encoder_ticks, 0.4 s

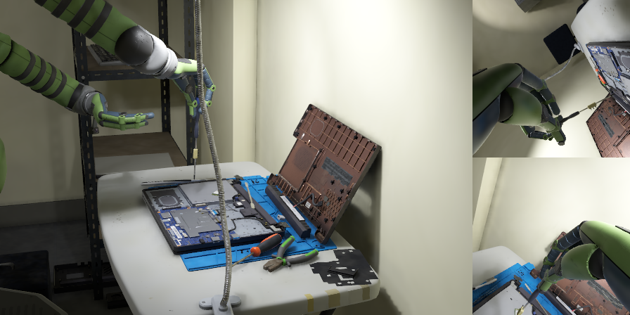R joints 20 11 6 114 -111 -25 75, 635 -295 243, 28 26 -93, 84 40 37, 2, tips 17 32 146, 24 49 142, 6 49 141. L joints -88 83 -66 133 -11 -97 -36, 534 -170 200, 90 -43 0, 43 90 1, 26, tips 15 -20 147, 23 -62 144, 7 -62 144. Torso joints 351. Camera 354 -1687 597, 25 92 -31, 97 -26 0
2274,2176,2116,3347,785,1762,2896,2,17,32,146,24,49,142,6,49,141,1041,2997,1292,3556,1920,939,1644,26,15,-20,147,23,-62,144,7,-62,144,351

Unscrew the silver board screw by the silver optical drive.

2320,2203,2104,3327,811,1730,2770,0,17,47,145,21,38,137,6,43,138,1040,2998,1291,3560,1920,937,1644,27,15,-20,146,23,-62,144,7,-62,144,351
